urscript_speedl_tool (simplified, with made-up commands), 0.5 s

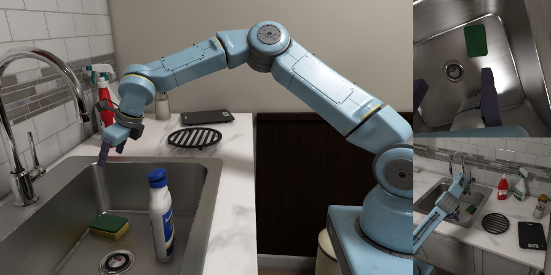R -250 300 737, -42 90 13, 27 -1 96, 72. Base. Camera 553, -2 35 94, 100 4 0

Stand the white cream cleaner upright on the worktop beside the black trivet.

speedl(in_tool([-0.139, -0.068, -0.137, 0.06, 0.10, -0.12]), a=5)
rq_move(30)
set_base([0.000, 0.000, 0.000])
